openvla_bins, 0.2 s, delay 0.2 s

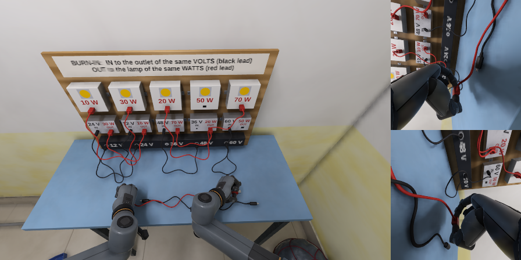R 167 252 707, 70 48 53, 16 -83 54, 5, tips 17 30 107, 25 59 109, 6 44 65, -13 42 58. L -292 266 687, -65 29 71, -22 82 -53, 5, tips 16 -30 107, 25 -60 109, 6 -45 66, -13 -42 58. Base. Camera 726, 0 -70 -72

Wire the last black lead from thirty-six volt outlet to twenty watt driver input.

128 142 113 128 135 136 0 128 128 128 128 128 128 128 128 128 128 128 128 134 107 135 128 115 114 0 128 128 128 128 128 128 128 128 128 128 128 128 128 128 128
